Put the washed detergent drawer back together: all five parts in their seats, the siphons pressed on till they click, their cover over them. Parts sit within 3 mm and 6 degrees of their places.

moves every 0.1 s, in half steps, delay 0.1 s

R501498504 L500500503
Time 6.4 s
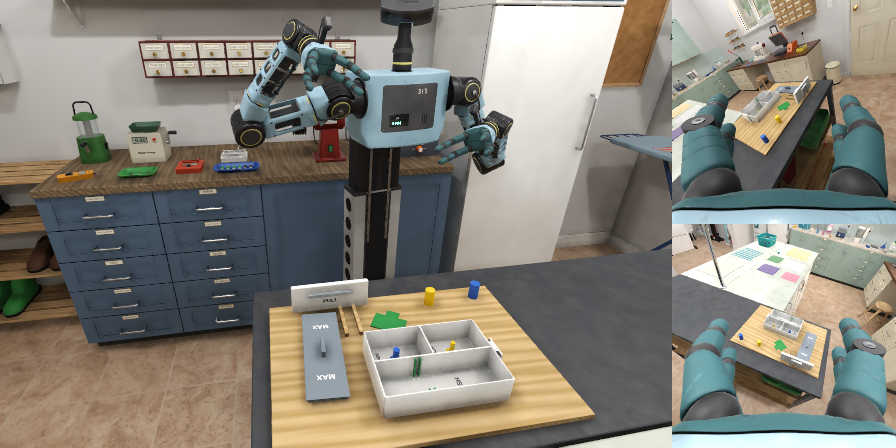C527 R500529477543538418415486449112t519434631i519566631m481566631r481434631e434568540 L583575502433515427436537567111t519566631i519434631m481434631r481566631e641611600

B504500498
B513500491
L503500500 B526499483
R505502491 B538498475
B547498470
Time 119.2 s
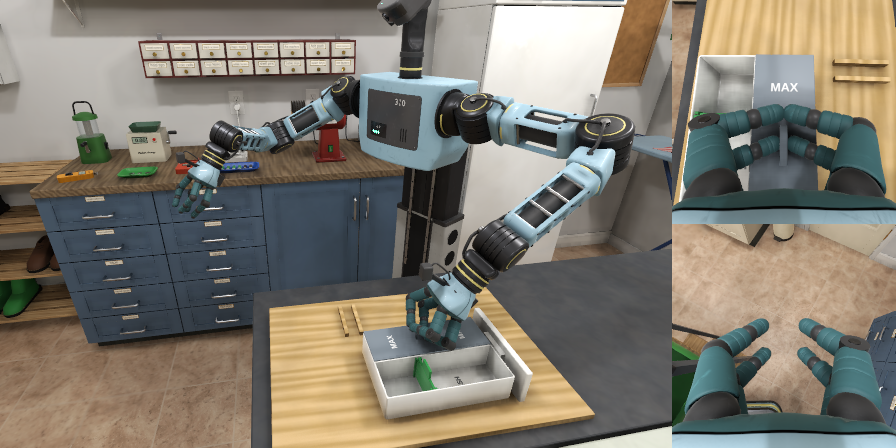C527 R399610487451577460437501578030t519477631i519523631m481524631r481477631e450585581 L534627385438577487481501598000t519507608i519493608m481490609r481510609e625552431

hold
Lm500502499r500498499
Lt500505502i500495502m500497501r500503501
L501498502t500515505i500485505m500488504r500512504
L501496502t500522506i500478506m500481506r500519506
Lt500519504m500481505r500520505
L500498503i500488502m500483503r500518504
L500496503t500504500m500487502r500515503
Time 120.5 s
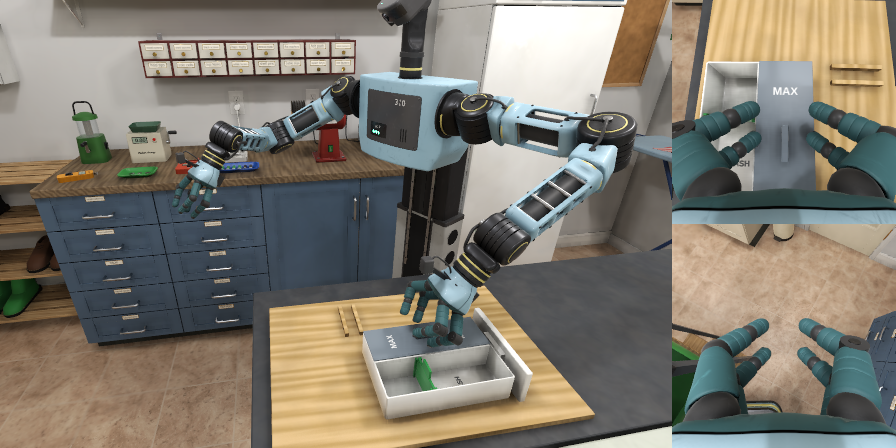C527 R399610487451577460437501578030t519477631i519523631m481524631r481477631e450585581 L534623385438577487481501598043t519530614i519470614m481468615r481532616e626551432

L509424521m500501499r500498499
L517410538r500499499
L525400554e547470547
L530400563e547470552
L529412559
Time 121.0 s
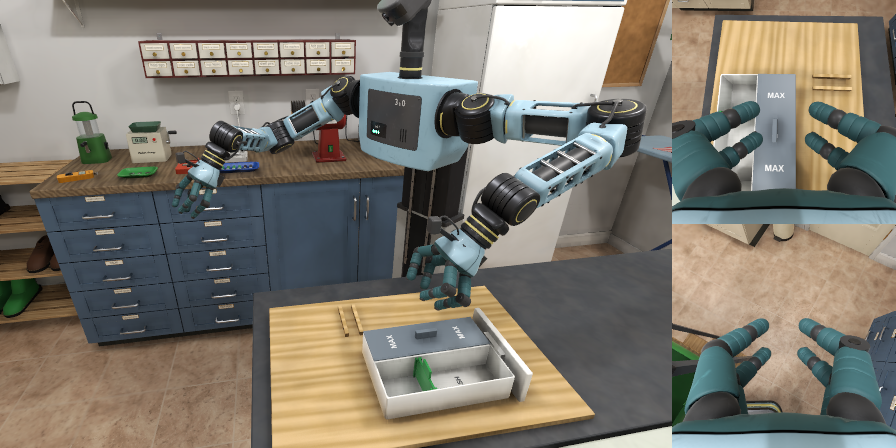C527 R399610487451577460437501578030t519477631i519523631m481524631r481477631e450585581 L537606391438577487481502598044t519530614i519470614m481470614r481530614e632545437

L523432548
L514458530
hold
hold
hold
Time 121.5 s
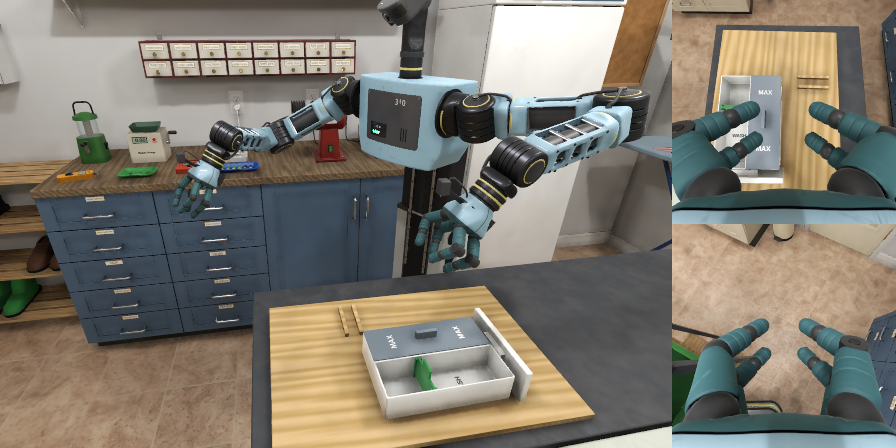C527 R399610488451577460437501578030t519477631i519523631m481524631r481477631e450585580 L540595398438577487481502598044t519530614i519470614m481470614r481530614e639541446

hold
hold
hold
hold
L500498503
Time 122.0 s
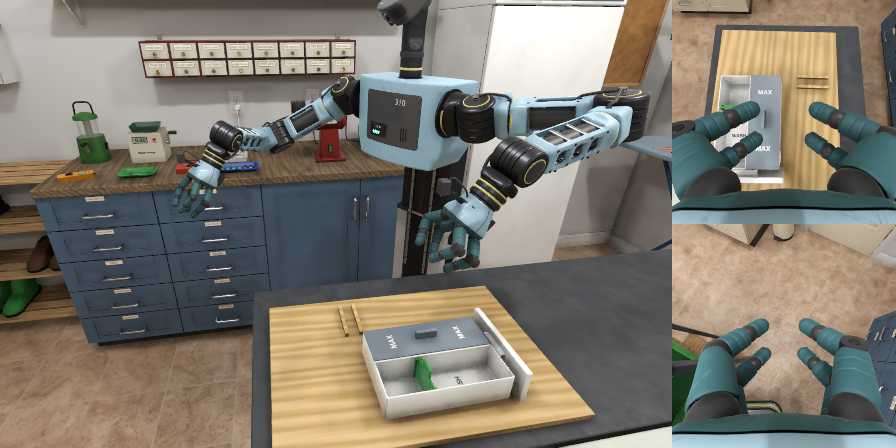C527 R399610487451577460437501578030t519477631i519523631m481524631r481477631e450585581 L540595398438577487481501598044t519530614i519470614m481470614r481530614e639541446

hold
hold
hold
hold
hold
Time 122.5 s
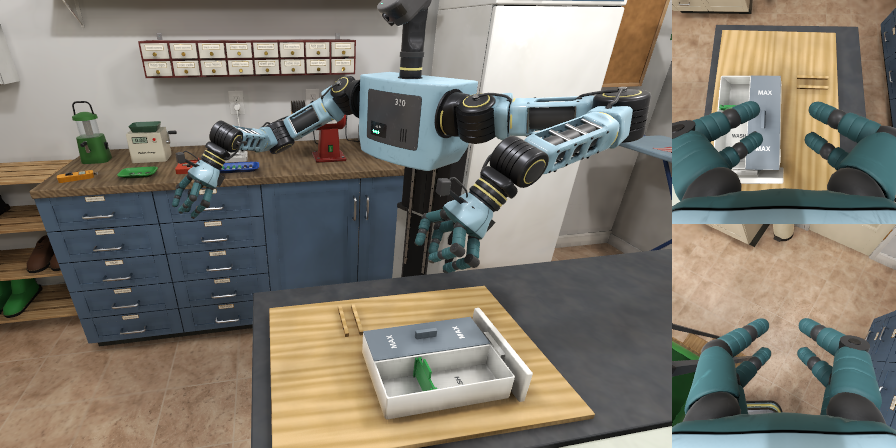C527 R399610487451577460437501578030t519477631i519523631m481524631r481477631e450585581 L540595398438577487481501598044t519530614i519470614m481470614r481530614e639541446

done
